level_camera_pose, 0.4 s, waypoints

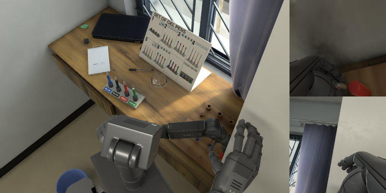R 126 526 247, 10 42 90, 58 -76 29, 81, tips 13 -10 103, 18 89 104, 3 90 105, -11 90 102, -24 88 86. L 298 1263 536, 0 100 0, -96 0 27, 9, tips 12 -27 104, 20 -49 105, 5 -49 106, -8 -34 54, -18 -33 49. Base. Camera 2165, -7 82 57, 100 8 0
R532631312510542590558424529081t500500500i500500500m500500500r500500500l500500500 L574816384500600500404500527009t500500500i500500500m500500500r500500500l500500500 B500500500

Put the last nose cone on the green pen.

L574794384500600500404500527007t501498500i500501500l501500500
